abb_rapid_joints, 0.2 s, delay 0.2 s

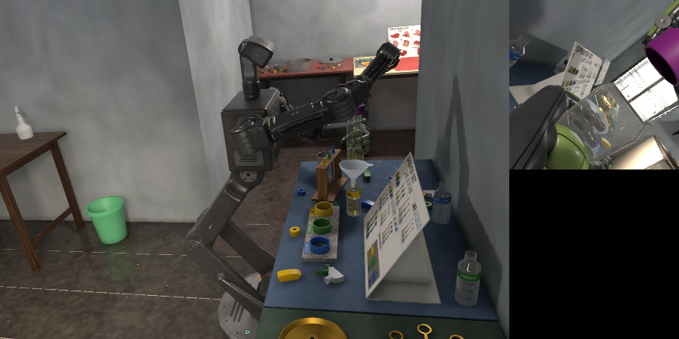R joints 106 -1 -75 55 136 -114 -86, 400 50 1165, -2 0 -100, -94 34 1, 47, tips 15 16 124, 24 77 126, 6 78 125, -10 43 56, -22 42 51. L joints 29 39 -33 105 129 -59 18, 372 42 1032, -65 -76 0, -76 65 -2, 25, tips 14 -14 123, 23 -60 127, 6 -47 124, -12 -57 120, -27 -74 109. Torso joints 403. Base. Camera 392 -1496 1642, -23 88 -41, 97 20 -11
T_ROB_R: MoveAbsJ [106.1,-0.9,-75.2,54.5,136.0,-113.8,-85.6], vmax, fine, tool0;
T_ROB_R: g_MoveTo 47.3;
T_ROB_R: Set_thumb [15.0,15.6,124.1];
T_ROB_R: Set_index [23.8,77.4,125.7];
T_ROB_R: Set_middle [6.1,78.2,125.4];
T_ROB_R: Set_ring [-9.9,42.7,55.6];
T_ROB_R: Set_little [-21.8,41.9,50.9];
T_ROB_L: MoveAbsJ [29.1,39.2,-32.6,104.8,129.4,-58.7,17.9], vmax, fine, tool0;
T_ROB_L: g_MoveTo 24.6;
T_ROB_L: Set_thumb [14.5,-14.1,122.6];
T_ROB_L: Set_index [23.1,-59.8,126.6];
T_ROB_L: Set_middle [5.7,-47.5,123.9];
T_ROB_L: Set_ring [-12.0,-56.7,120.3];
T_ROB_L: Set_little [-26.9,-73.7,109.4];
Set_torso [403.0];
Set_base [0.0,0.0,0.0];

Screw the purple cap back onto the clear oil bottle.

T_ROB_R: MoveAbsJ [115.5,-7.9,-93.5,45.3,150.3,-115.1,-102.2], vmax, fine, tool0;
T_ROB_R: g_MoveTo 32.7;
T_ROB_R: Set_thumb [18.6,56.5,111.1];
T_ROB_R: Set_index [21.4,55.7,121.3];
T_ROB_R: Set_middle [5.7,57.1,119.2];
T_ROB_R: Set_ring [-10.4,42.2,55.7];
T_ROB_R: Set_little [-21.4,41.9,50.9];
T_ROB_L: MoveAbsJ [29.3,39.2,-32.8,104.8,129.1,-58.5,18.1], vmax, fine, tool0;
T_ROB_L: g_MoveTo 9.3;
T_ROB_L: Set_thumb [18.8,-53.5,113.5];
T_ROB_L: Set_index [18.6,-30.5,114.2];
T_ROB_L: Set_middle [5.4,-39.8,120.0];
T_ROB_L: Set_ring [-11.8,-55.1,119.5];
T_ROB_L: Set_little [-27.0,-72.5,109.4];
Set_base [0.1,0.0,0.0];
